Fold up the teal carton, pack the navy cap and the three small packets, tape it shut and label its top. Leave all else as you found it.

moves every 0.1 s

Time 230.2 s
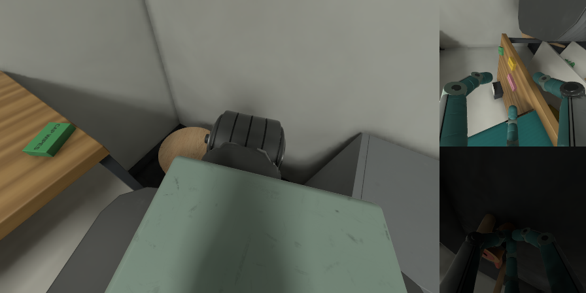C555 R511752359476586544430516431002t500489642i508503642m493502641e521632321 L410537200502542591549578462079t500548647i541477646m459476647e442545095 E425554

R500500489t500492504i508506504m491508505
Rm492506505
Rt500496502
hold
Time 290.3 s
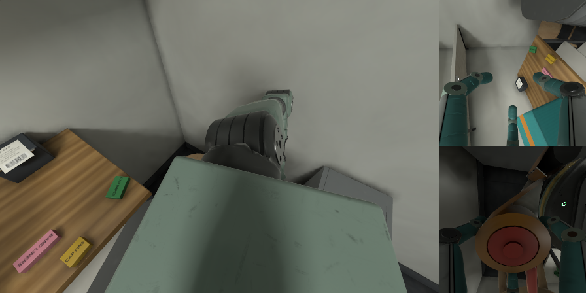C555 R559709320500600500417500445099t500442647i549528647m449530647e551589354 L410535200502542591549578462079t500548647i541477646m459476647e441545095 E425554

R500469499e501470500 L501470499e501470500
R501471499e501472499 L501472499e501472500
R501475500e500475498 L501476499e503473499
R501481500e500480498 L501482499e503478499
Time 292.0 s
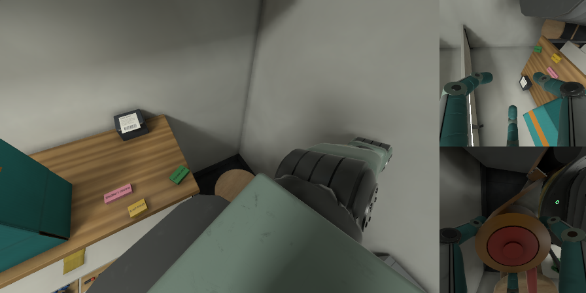C551 R595712279500600500400500492099t500442647i549528647m449530647e605592312 L407538246546542578525578443079t500548647i541477646m459476647e384547139 E454551

E652480
E640482
E617485
E587489
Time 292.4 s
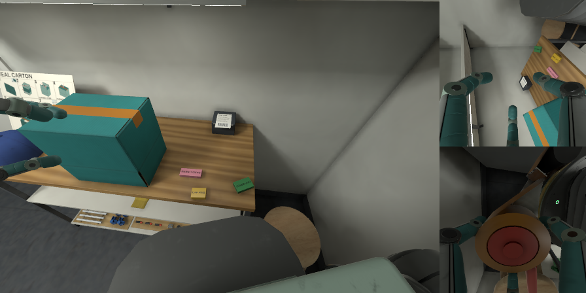C546 R607714208500600500417500555099t500442647i549528647m449530647e634594228 L438540298584542533484578440079t500548647i541477646m459476647e353549228 E493546

E552493
hold
hold
hold
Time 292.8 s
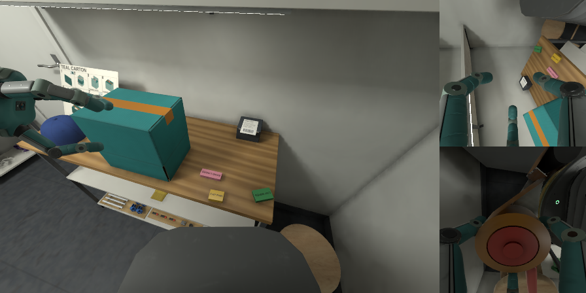C545 R603714194500600500424500565099t500442647i549528647m449530647e633594210 L448540305588542522477578442079t500548647i541477646m459476647e355549246 E500545

hold
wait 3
Re500502505
Re501504511
Re501506516
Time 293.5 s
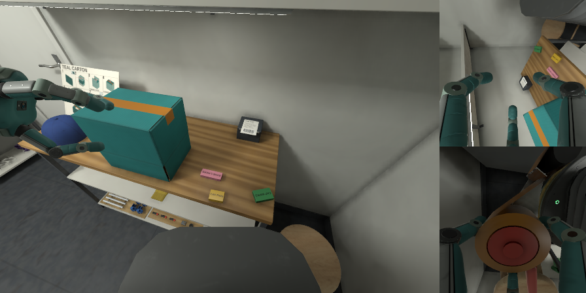C545 R603714194500600500425500566099t500442647i549528647m449530647e633595211 L448540305588542522477578442079t500548647i541477646m459476647e355549247 E500545

Re500507518
Re500507519
Re499507519
Re499508519 L500499499
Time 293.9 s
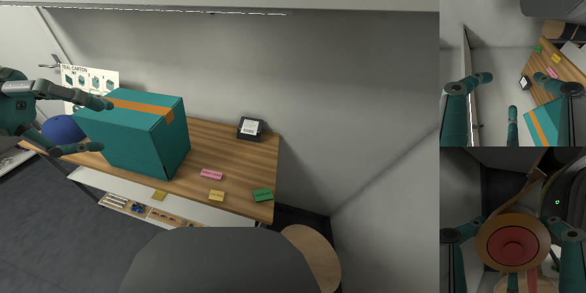C545 R603714194500600500425500566099t500442647i549528647m449530647e633597217 L448540305588542522477578442079t500548647i541477646m459476647e355549247 E500545

Re498508519
Re498507519
R500498500e497508519
R502497504501497500500
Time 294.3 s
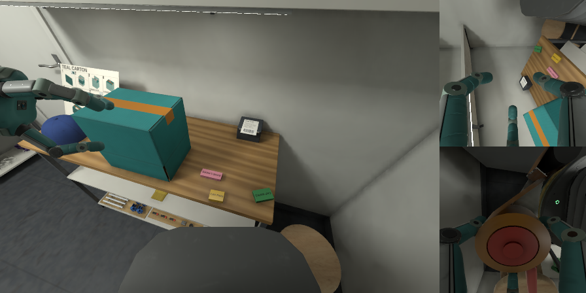C545 R603714194500600500424500566099t500442647i549528647m449530647e633599223 L448540305588542522477578442079t500548647i541477646m459476647e355549247 E500545

R504495509503494499500
R508492519506489498500
R511489528509484498500
R514487537511479497500
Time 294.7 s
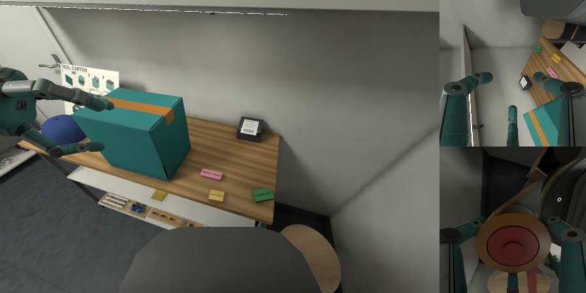C545 R606713200501600506417498556099t500442647i549528647m449530647e634598226 L448540305588542522477578442079t500548647i541477646m459476647e355549247 E500545

R516485541512477497500
R516485543513475497500
R516484544513475497500e509481511
R515482546512476498500
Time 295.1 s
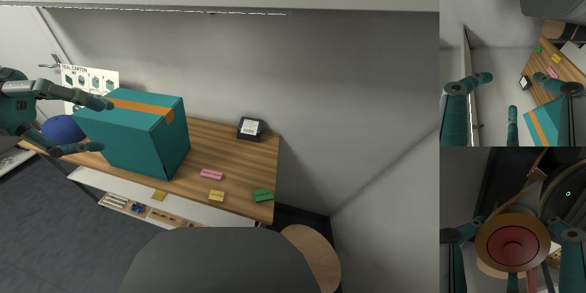C545 R610709212502598518406495535099t500442647i549528647m449530647e637592228 L448540305588542522477578442079t500548647i541477646m459476647e355549247 E500545

R513478548511478500500
R509472551509480503500
R506466553507483505500
R502459557505485508500
